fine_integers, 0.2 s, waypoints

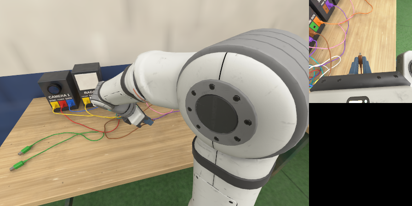R 433 69 106, 20 -59 -78, -94 -33 1, 12. Base. Head -12 38. Camera 8 133 530, 77 -16 -61, -20 -98 0
43260,6911,10608,21571,-15303,7541,1173,0,0,0,-2023,6588

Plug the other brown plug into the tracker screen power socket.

45521,4452,10587,22806,-13934,8100,0,16,0,0,-2011,6593
